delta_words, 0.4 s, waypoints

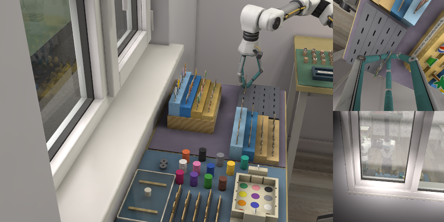R 321 864 1535, 0 100 0, -98 0 22, 0, tips 0 -8 199, 5 3 199, -4 3 199. Base. Camera 937, 0 54 84, 100 0 0

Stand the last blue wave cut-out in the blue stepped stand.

R up 50 near 100 tipaway 0 open 9t500514494i484490492m516489492 B500500500
